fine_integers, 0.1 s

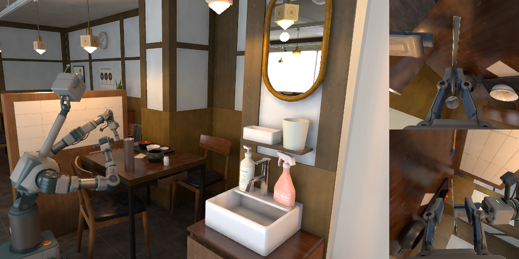R 632 133 187, 52 81 -28, -17 42 89, 43. L 710 159 200, 18 -43 -89, 51 81 -29, 7. Base. Camera -193 -1904 728, 62 76 -20, 78 -63 1
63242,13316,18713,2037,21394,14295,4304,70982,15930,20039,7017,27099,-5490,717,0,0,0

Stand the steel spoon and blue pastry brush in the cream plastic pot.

63319,13252,18644,2040,21391,14303,4305,70889,15868,20119,7024,27094,-5479,0,1,4,-1
